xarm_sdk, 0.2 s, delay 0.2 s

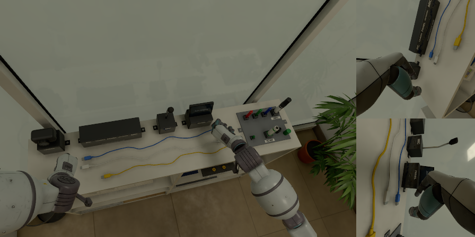R 683 -177 85, 73 -33 -60, 44 90 5, 24, tips 22 27 153, 23 88 155, 9 55 93. L 405 512 125, -8 58 -81, -99 7 14, 14, tips 21 -34 153, 23 -82 155, 8 -54 93. Camera 233 162 1054, 43 -10 -90, 3 -99 13
right.set_servo_cartesian([682.9, -176.8, 84.7, 175.2, 53.2, 150.0])
right.set_gripper_position(171)
right.move_thumb(21.7, 27.0, 153.2)
right.move_index(22.5, 88.1, 154.9)
right.move_middle(8.8, 54.6, 93.0)
left.set_servo_cartesian([405.0, 511.6, 124.7, 169.9, 34.3, -99.7])
left.set_gripper_position(100)
left.move_thumb(21.4, -33.6, 153.0)
left.move_index(23.0, -81.7, 154.9)
left.move_middle(8.3, -54.3, 93.1)

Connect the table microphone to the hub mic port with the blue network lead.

right.set_servo_cartesian([681.1, -176.5, 80.1, 175.7, 52.8, 150.3])
right.move_thumb(21.4, 26.3, 153.1)
right.move_index(22.5, 88.3, 154.9)
right.move_middle(8.8, 54.5, 93.1)
left.set_servo_cartesian([394.6, 526.2, 115.4, 180.0, 28.9, -93.3])
left.move_thumb(21.6, -33.0, 153.5)
left.move_index(23.1, -81.9, 154.8)
left.move_middle(8.0, -54.3, 93.4)
